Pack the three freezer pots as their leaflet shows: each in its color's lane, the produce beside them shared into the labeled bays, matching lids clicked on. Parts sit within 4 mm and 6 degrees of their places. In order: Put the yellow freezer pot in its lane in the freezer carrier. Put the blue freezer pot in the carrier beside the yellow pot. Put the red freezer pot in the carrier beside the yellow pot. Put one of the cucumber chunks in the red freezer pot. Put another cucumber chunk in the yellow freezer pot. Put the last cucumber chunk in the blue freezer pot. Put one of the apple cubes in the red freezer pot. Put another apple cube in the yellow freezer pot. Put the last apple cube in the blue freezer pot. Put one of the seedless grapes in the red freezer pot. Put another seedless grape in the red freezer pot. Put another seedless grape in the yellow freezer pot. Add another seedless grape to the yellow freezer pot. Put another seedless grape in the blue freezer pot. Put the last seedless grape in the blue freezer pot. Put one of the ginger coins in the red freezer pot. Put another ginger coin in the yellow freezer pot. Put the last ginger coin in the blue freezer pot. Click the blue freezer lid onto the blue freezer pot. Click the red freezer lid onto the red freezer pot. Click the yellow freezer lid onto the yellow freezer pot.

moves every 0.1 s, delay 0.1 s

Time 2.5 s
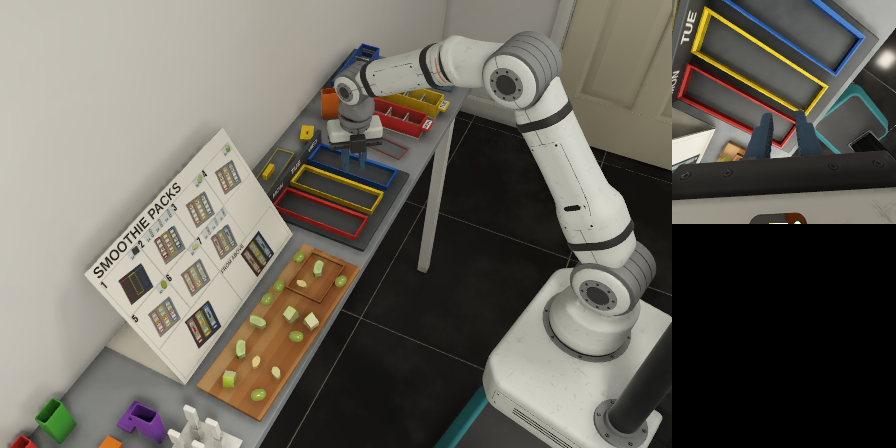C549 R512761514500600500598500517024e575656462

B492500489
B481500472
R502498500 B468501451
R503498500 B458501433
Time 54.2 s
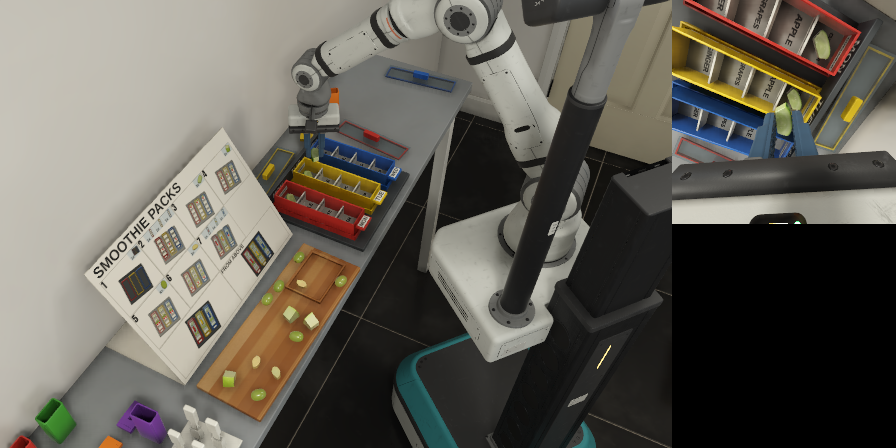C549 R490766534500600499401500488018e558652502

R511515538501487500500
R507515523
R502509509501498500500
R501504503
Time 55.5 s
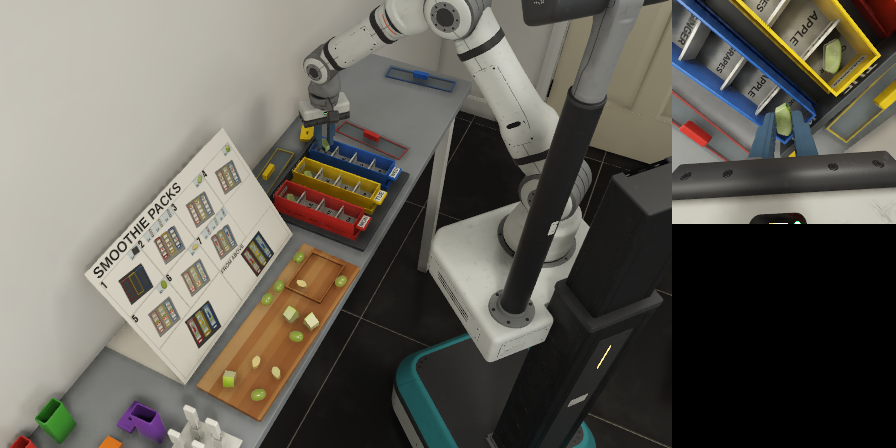C549 R495777551500600500406500466018e555658512

R500516500500500500503
R500508500
R500503500
R500501500
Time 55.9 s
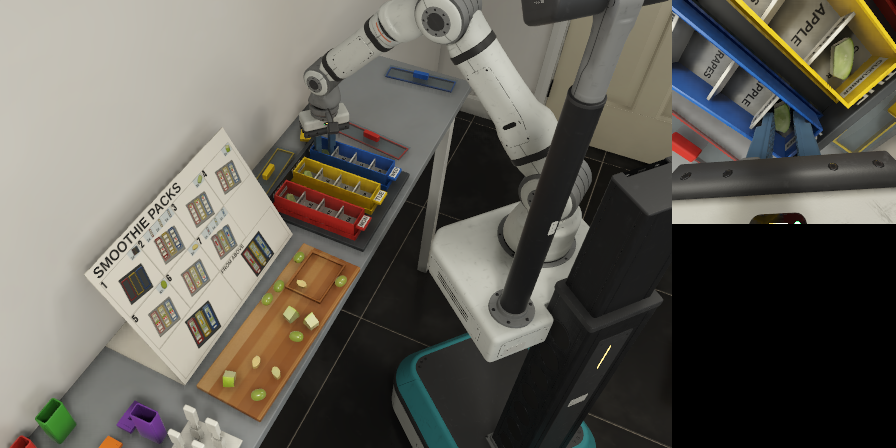C549 R495784551500600500406500466021e552661514

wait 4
R500492500
R500483500
R500474500
R500472497500500501510
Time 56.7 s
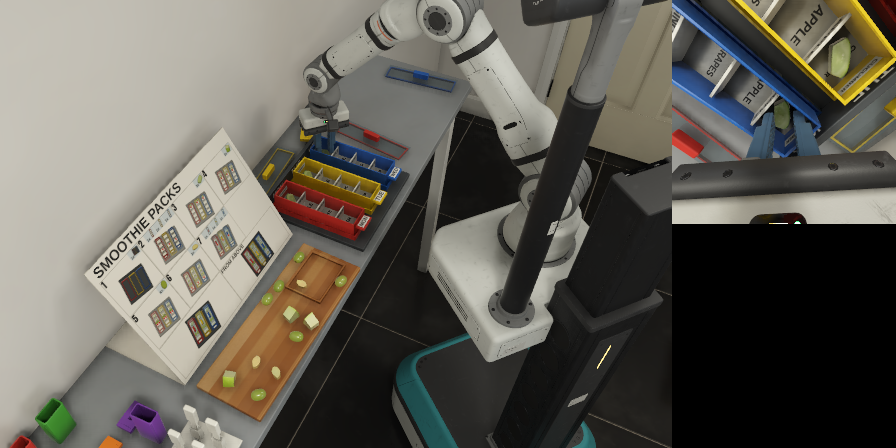C549 R495781551500600500406500466021e553659513

R498476487500501500500
R497484473500503500500
R494491457500507500500
R493495446500511500500
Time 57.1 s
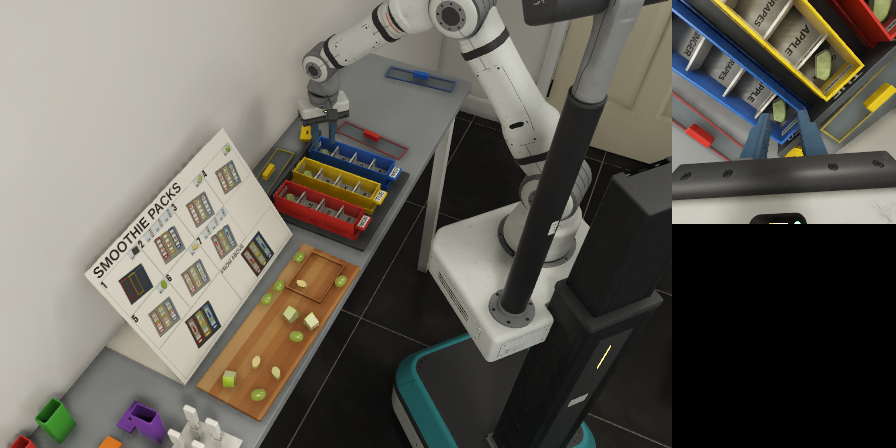C549 R494771546500600500405500468031e557654508

R492498441499515500500
R491499441499518500500
R491500442499519500500
R492500441500518500500
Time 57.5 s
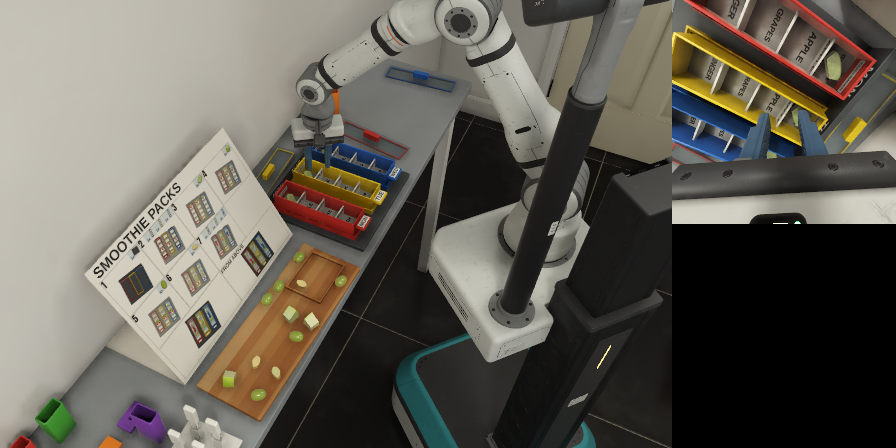C549 R491770523500600500401500487031e558651497

R492500441500518500500
R492500441499519500500
R492500442499519500500
R492500441499519500500
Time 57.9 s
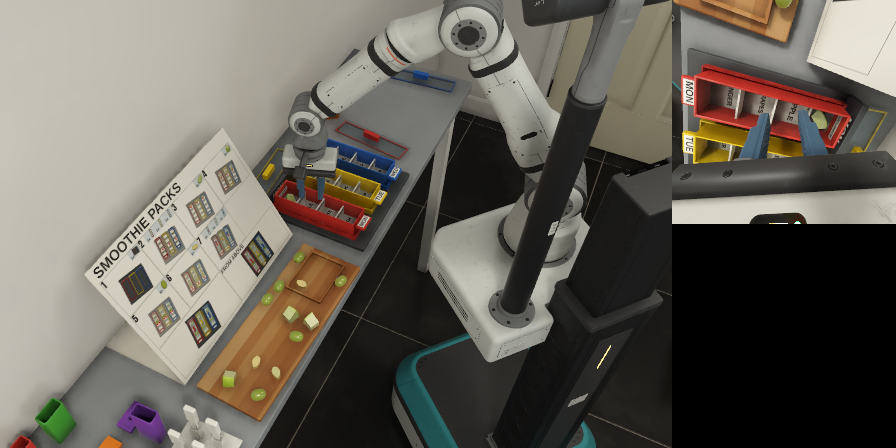C549 R488770499500600501401500513031e557649486

R492499441499519500500
R491500441499519500500
R492500442499518500500
R492501441499518500500
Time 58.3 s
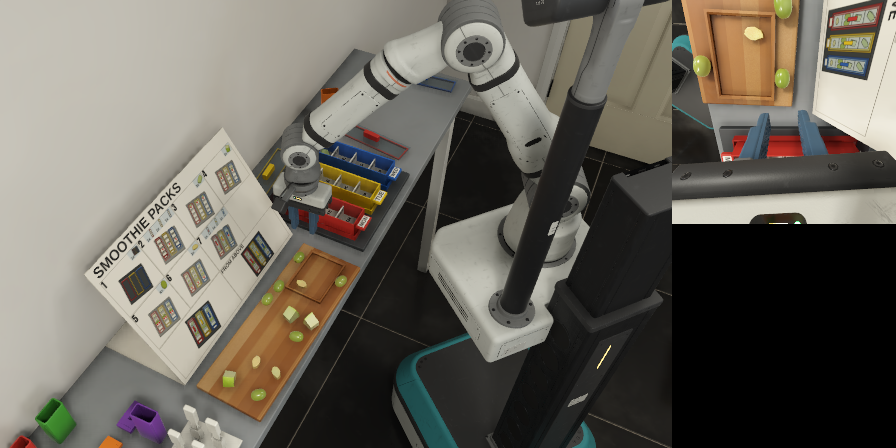C549 R485770475500600501408500539031e555650476

R492503441500519500500
R491506442500519500500
R491510444499515500500
R493514449499512500500
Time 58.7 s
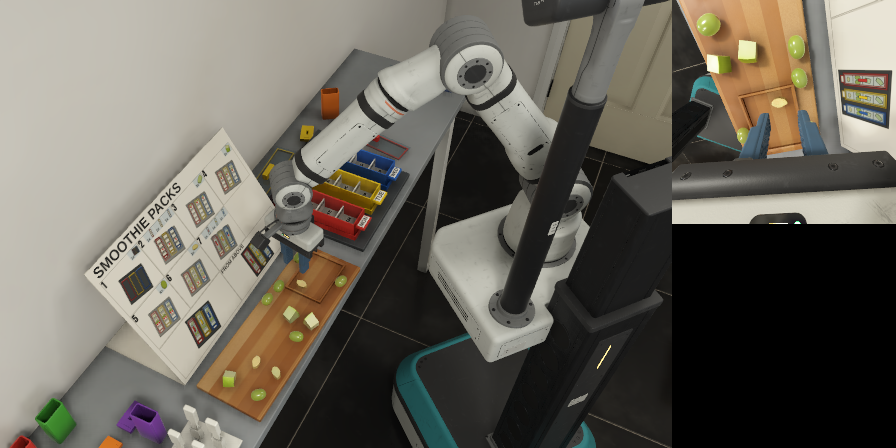C549 R482771451500600501421499561031e552653465

R495517462499507500500
R497517477
R498511491499501500500
hold
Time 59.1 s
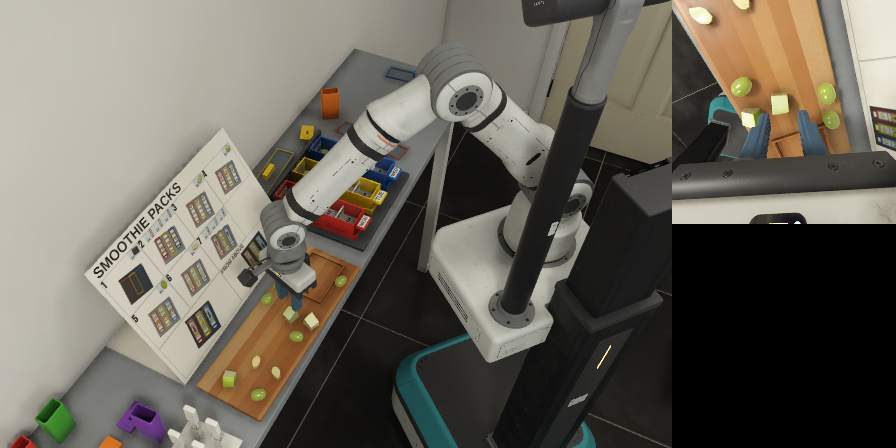C549 R479778435500600500428500570031e547658456

hold
hold
hold
R501503500500501500497
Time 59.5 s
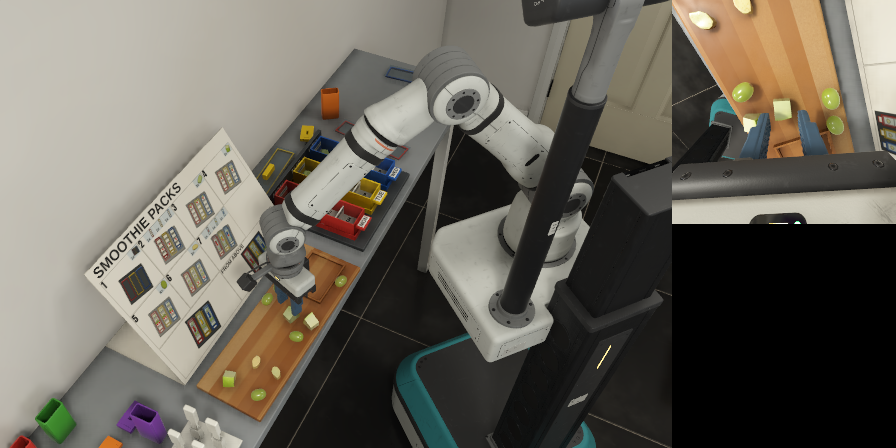C549 R479779435500600500429500570031e546659456

R501507499500502500500
R501510499
R500511499
R500510500
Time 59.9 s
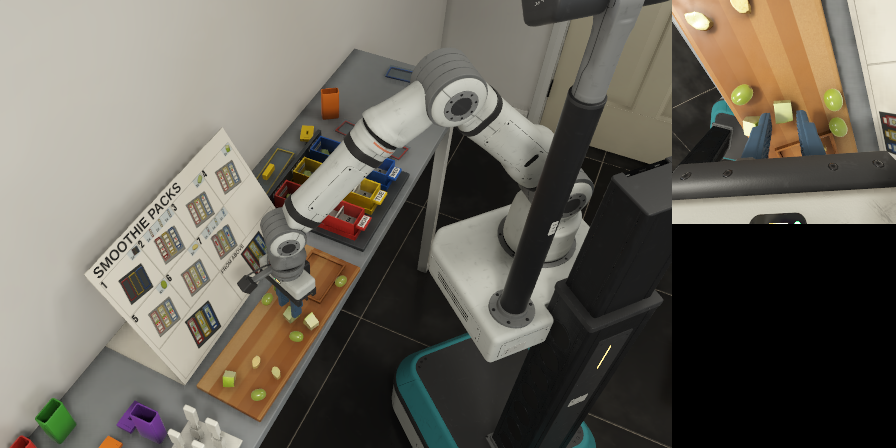C549 R479781434500600500430500572028e546660456

R500508500500500500492
R500504500
R501503500
R501502500500500500497
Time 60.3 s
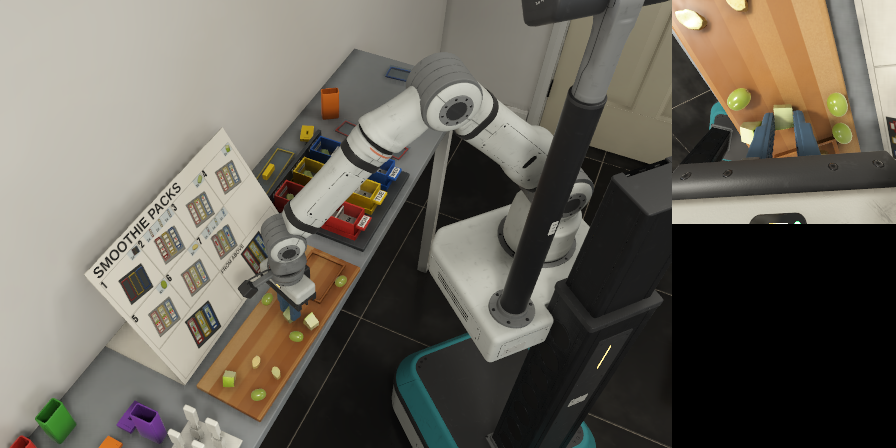C549 R479784434500600500430500572021e544661455

hold
R501502500500500500496
R501502500500500500509
R500501500
R501493500
R501483502
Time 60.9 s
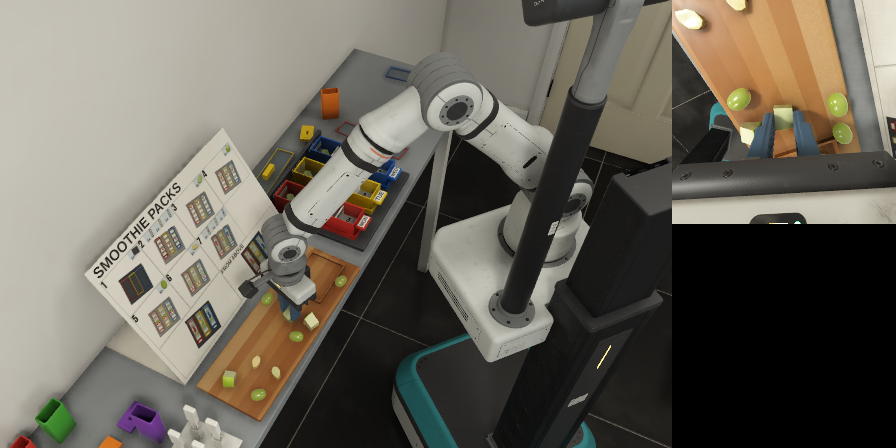C549 R479784434500600500430500572020e544661455

R501476508500502500500
R502475516500506500500
R503478529500514499500
R505481540500522499500
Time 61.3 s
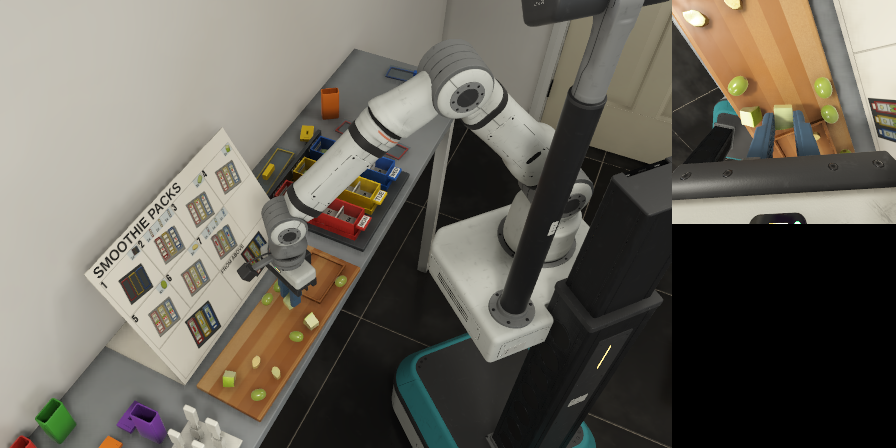C549 R480775438500600500434500575020e548657458

R506485549500529500500
R506489553501533500500
R506493555501534500500
R506496556500534499500
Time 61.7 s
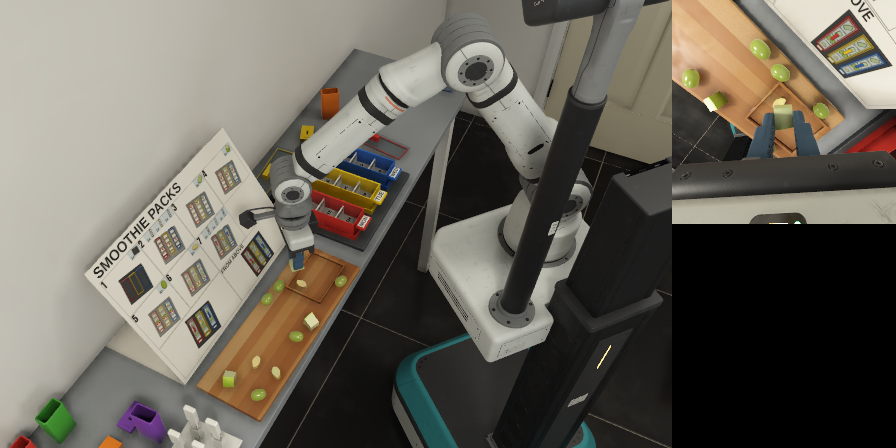C549 R482769458500600500471500596020e553652467

R507498556500535500500
R507499556500535500500
R506500555501534500500
R506500555501533499500
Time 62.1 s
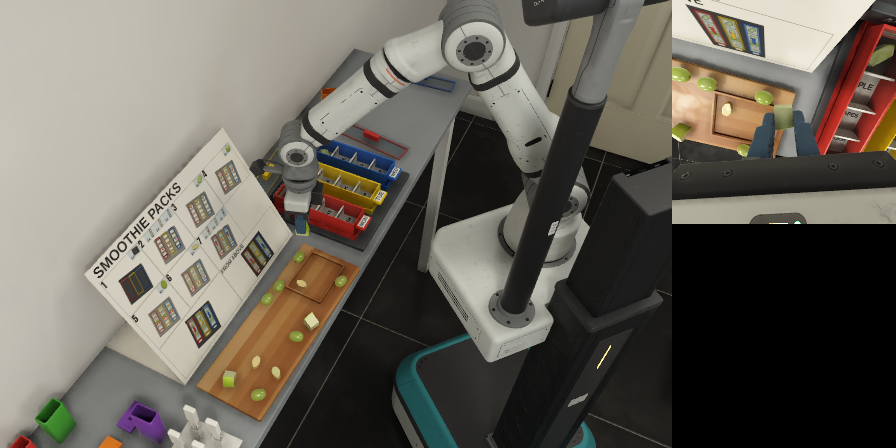C549 R485769481500600499519501598020e556649477

R506502554501531500500
R506504551500526500500
R505507539500516500500
R502507525500508500500
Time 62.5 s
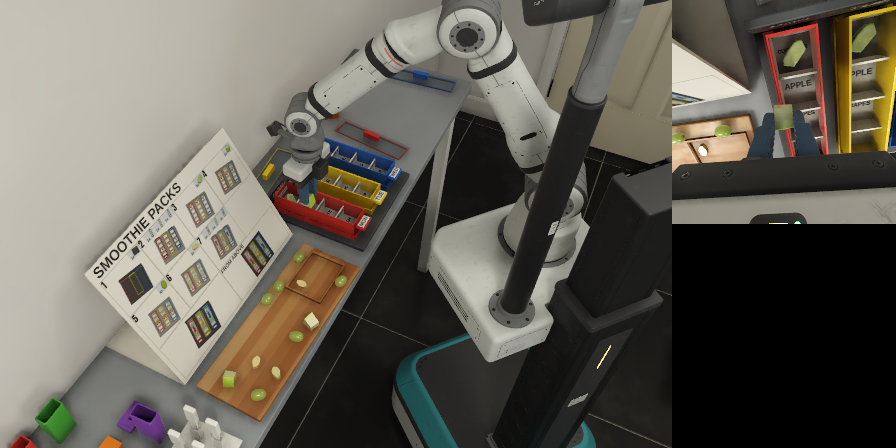C549 R487770503500600499556501583020e556650487

R501505511
hold
hold
hold
R500500500
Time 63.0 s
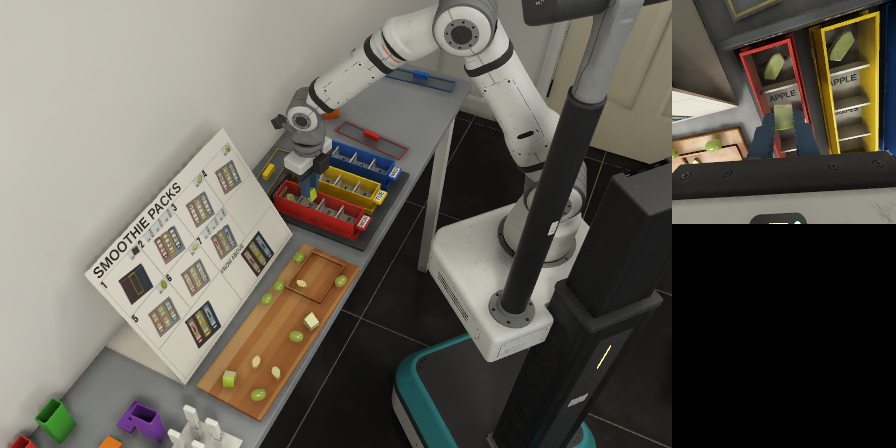C549 R487771507500600500560500580020e555651490

R500501500
R500505500
R499511500
R499520500
R499525500
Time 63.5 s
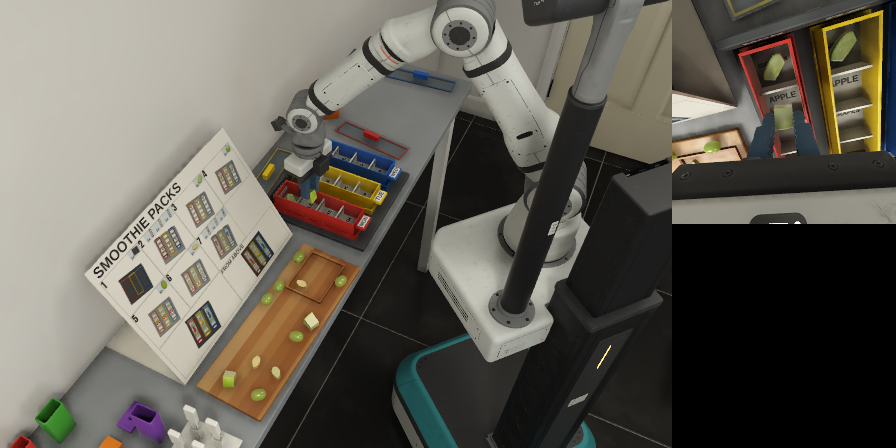C549 R487774507500600500559500580020e554652490

R500523500
R500516500500500500510
R500508500501500500503
R500504500
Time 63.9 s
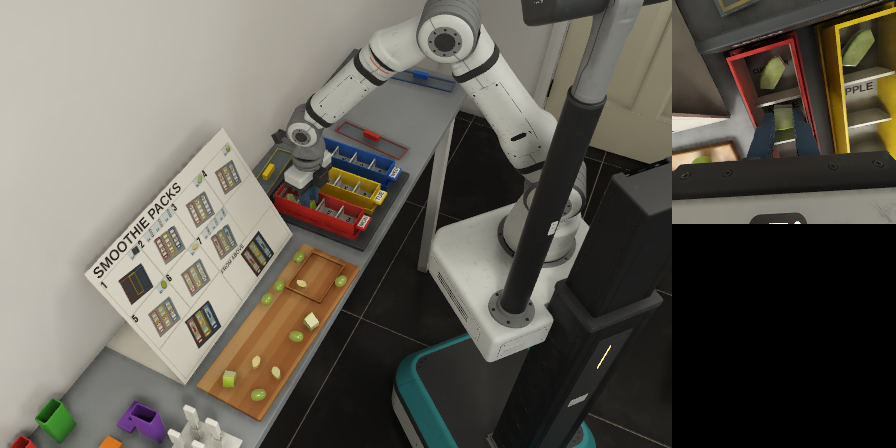C549 R487782507500600499559500580021e549656492

R500502500500500500500
hold
hold
R500499500
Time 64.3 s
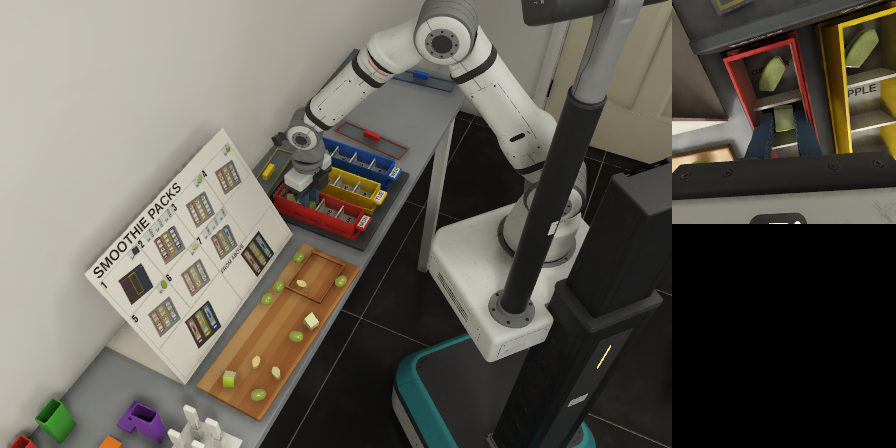C549 R487784507500600500559500581023e548656492

hold
hold
R500492500
R500484500
R500475500
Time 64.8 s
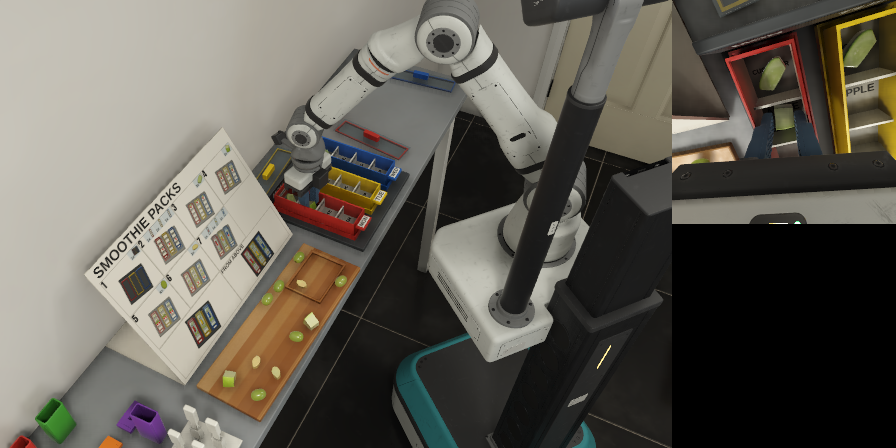C549 R487782507500600500559500580023e549656492

R500471498500499500508
R501472490500495500500
R501477480500490500500
R501484472500481500500
